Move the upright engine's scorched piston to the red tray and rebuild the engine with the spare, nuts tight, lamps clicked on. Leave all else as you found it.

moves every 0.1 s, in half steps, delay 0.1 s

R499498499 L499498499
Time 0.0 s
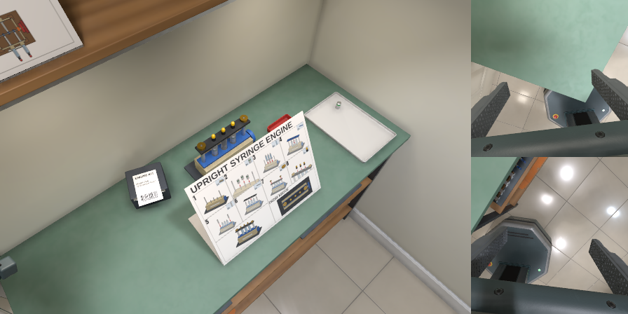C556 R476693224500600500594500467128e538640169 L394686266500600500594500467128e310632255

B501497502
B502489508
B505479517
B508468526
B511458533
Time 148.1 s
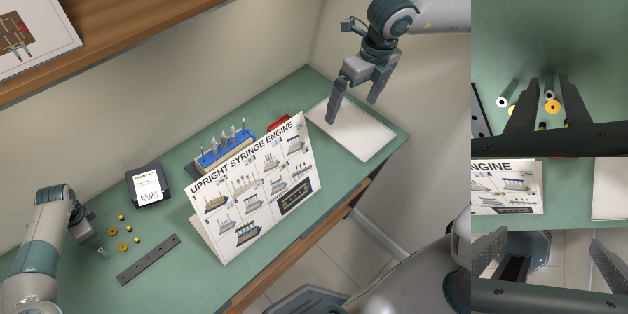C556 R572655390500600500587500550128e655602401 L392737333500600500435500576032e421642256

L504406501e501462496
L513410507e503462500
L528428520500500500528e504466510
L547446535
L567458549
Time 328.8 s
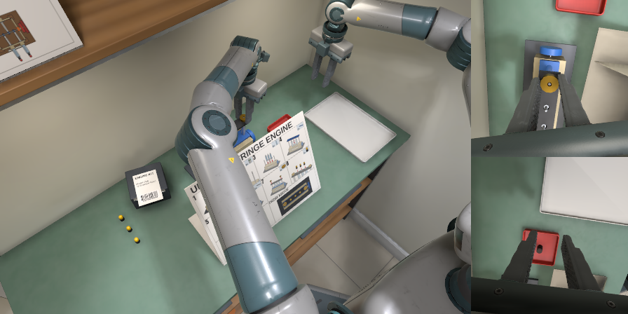C556 R570692457500600500565500424038e641619410 L504703424500600500582500443027e484622342

hold
L499498499501508501500
L499498499501546501500
L499498499501588501500
L497498497500620500500
L499498496500632500500
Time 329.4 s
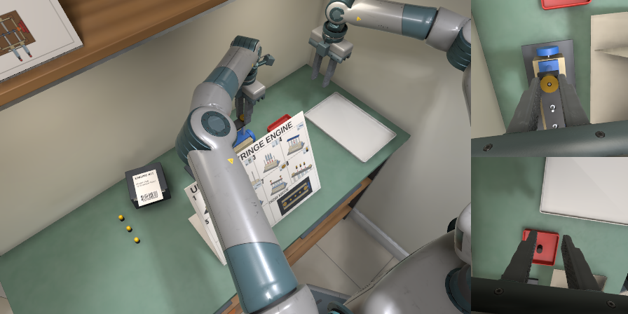C556 R570692457500600500565500424038e641619410 L504703424500600499551500414027e484624342

L499498496501634499500
L499498496501634499500
L499498496501636499500
L499498496500636500500
L499498496500636500500
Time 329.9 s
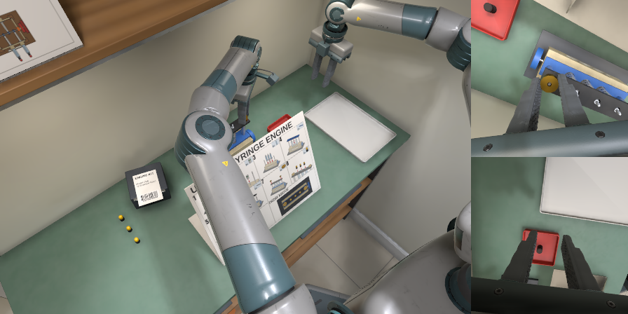C556 R570692457500600500565500424038e641619410 L504703425500600500453500412027e482627342

L500498494500636500500
L500498494500636500500
L500498494500634500500
L499498493500634500500
L497498494500636500500
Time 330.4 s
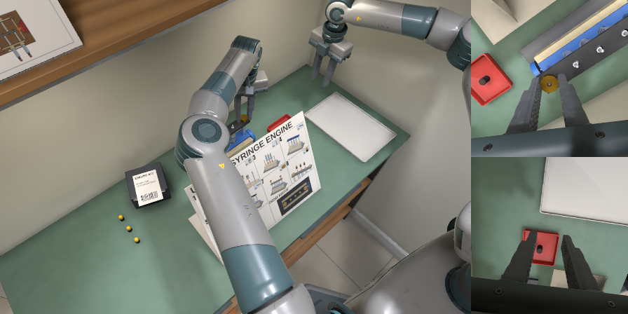C556 R570692457500600500565500424038e641619410 L504703425500600500401500484027e482629342

L497498494500636500500
L497496494500636500500
L497496494500634500500
L497496494500634500500
L497496494499636501500
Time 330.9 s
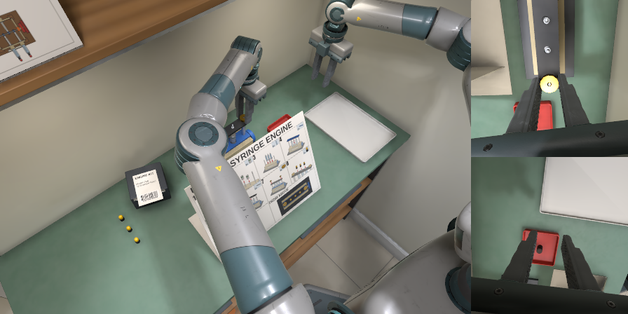C556 R570692457500600500565500424038e641619410 L505703425500600500435500576027e481631342

L496496496499636501500
L496496496499636501500
L496496496500634500500
L496496496500634500500
L496496496500636500500
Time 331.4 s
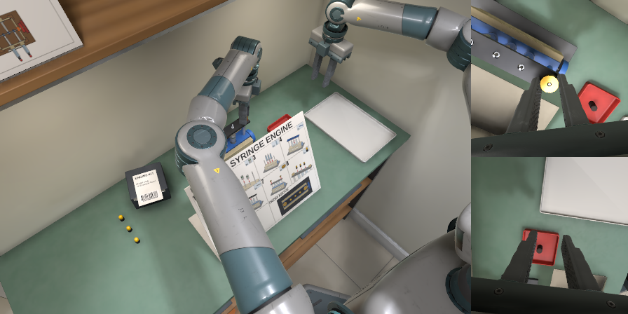C556 R570692457500600500565500424038e641619410 L505703424500600500542500591027e480634342

L496496496500636500500
L496496496500636500500e510502504
L496496496501634501500
L497496497501628501500
L497496497501590501500
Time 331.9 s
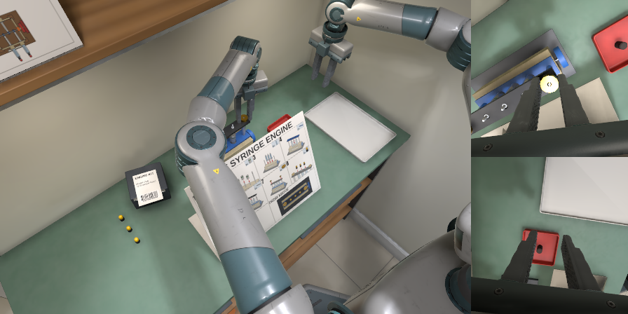C556 R570692457500600500565500424038e641619410 L504703424500600500599500512027e480634342

hold
hold
hold
hold
L497496497501500501510
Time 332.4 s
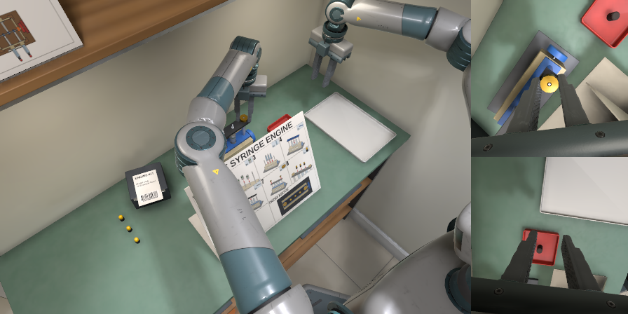C556 R570692457500600500565500424038e641619410 L504703424500600500600500492027e480634342

L497496497501500501508
L500498497500492500500
L500498497500454500500
L500498497500410500500
L500498497500380500500
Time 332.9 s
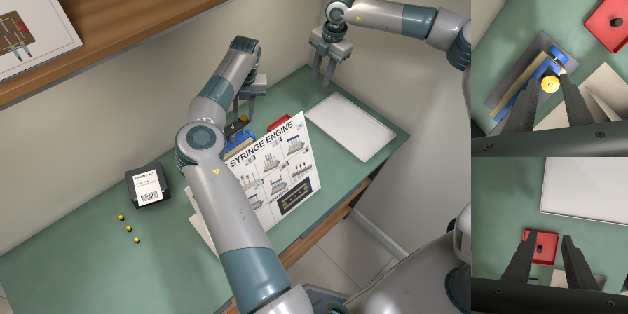C556 R570692457500600500565500424038e641619410 L504703425500600500599500515035e480634342

L501498496500368500500
L500498494500366500500
L500498494500366500500
L499498496500364500500
L500498497500364500500
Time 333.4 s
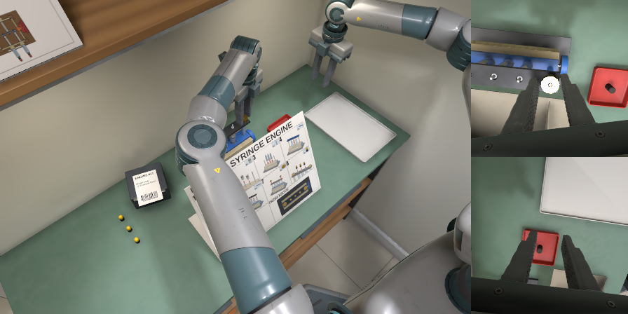C556 R570692457500600500565500424038e641619410 L504703424500600500539500592035e481633342

L500498497500364500500
L500496497501366501500
L499496496501366501500
L500496497503364500500e507494504
L499498496501364499500
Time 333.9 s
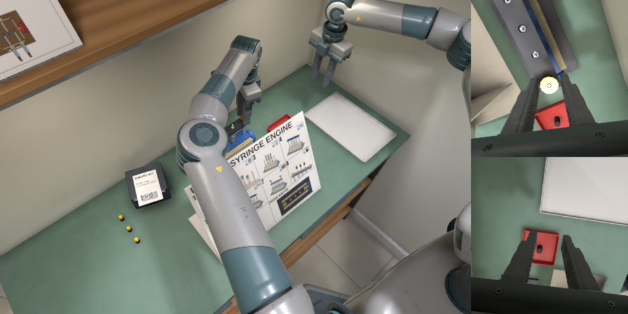C556 R570692457500600500565500424038e641619410 L504703425500600500442500581035e481631342

L500498497501364499500
L500498494500364500500
L501498496500364500500
L501498496500366500500
L500498497500366500500e513494504
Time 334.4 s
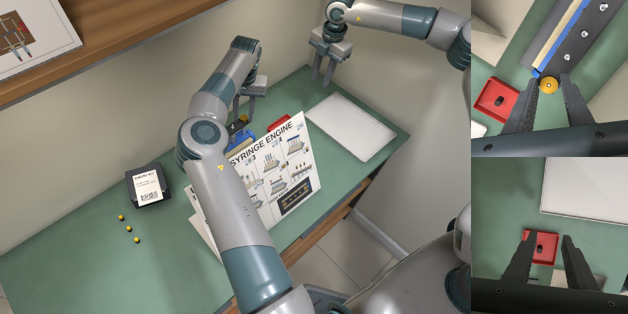C556 R570692457500600500565500424038e641619410 L504703424500600500400500502035e481630342

L499498496500366500500
L499496496501364501500
L499498496501364501500
L500498497500364500500
L500498497500364500500
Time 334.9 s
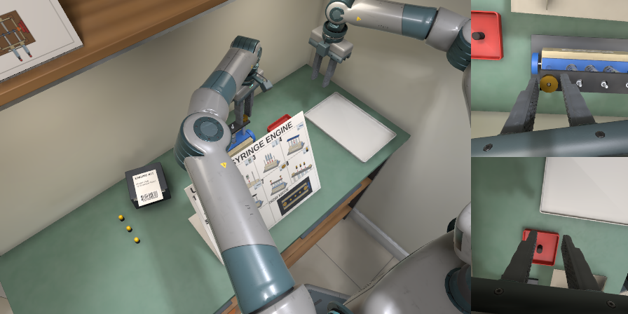C556 R570692457500600500565500424038e641619410 L504703424500600500456500410035e482627342

L499496496500364500500
L499496496500366500500
L499498496500366500500
L500498497500364500500e516490501
L499498496500372500500
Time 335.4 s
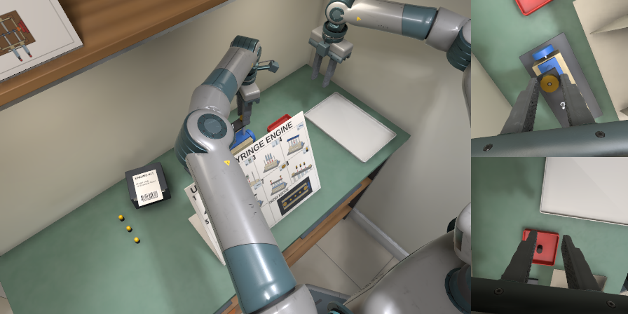C556 R570692457500600500565500424038e641619410 L504703425500600500554500416035e484624342

L499496496500410500500
L501498496500454500500
hold
L500498497500498500465
L499498496
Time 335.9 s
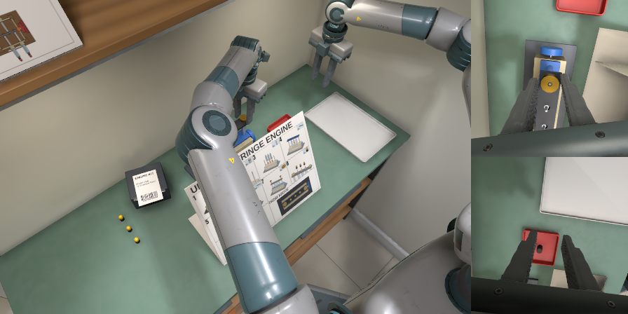C556 R570692457500600500565500424038e641619410 L504703424500600500582500443027e485623342

hold
hold
L497498497500508500500
L499498496500546500500
L499498496500588500500
L499498496500620500500
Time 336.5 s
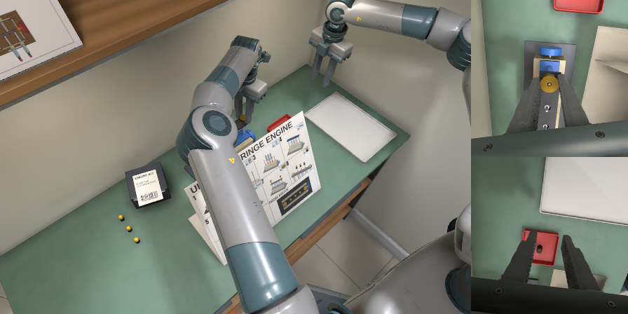C556 R570692457500600500565500424038e641619410 L504703424500600500577500437027e484623342

L499498496500632500500
L499498496500634500500
L499498496500634500500
L499498496500636500500
L499498496500636500500
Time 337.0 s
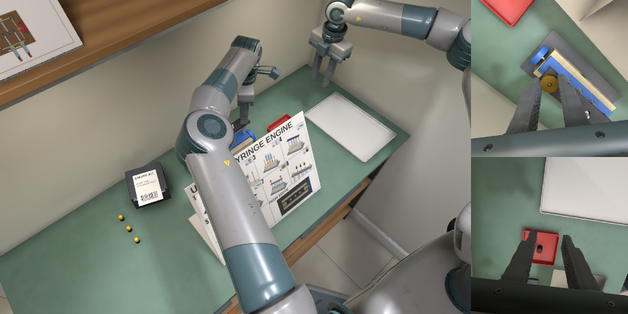C556 R570692457500600500565500424038e641619410 L504703425500600500483500402027e483626342

L499498496500636500500
L499498496500636500500
L499498496500636500500
L499498496499634499500
L497498494499634499500
